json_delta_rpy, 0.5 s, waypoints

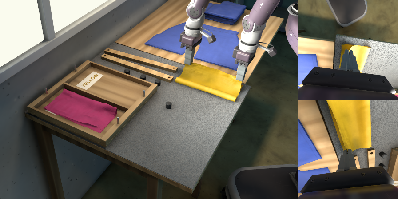R 448 -280 59, 4 4 -100, 60 80 6, 2. L 269 -154 59, 4 4 -100, 60 80 6, 2. Base. Camera 755 920 849, -10 -77 -63, -99 10 2

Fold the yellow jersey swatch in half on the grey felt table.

{"right": {"position": {"x": 29.3, "y": 31.8, "z": 30.0}, "rotation": {"roll": -2.1, "pitch": 1.3, "yaw": 0.0}, "grip": 0.01}, "left": {"position": {"x": 22.7, "y": 33.7, "z": 29.6}, "rotation": {"roll": -1.7, "pitch": 1.4, "yaw": -0.3}, "grip": 0.03}, "base": {"forward": 0.0, "left": 0.1, "turn_left": 0.0}}
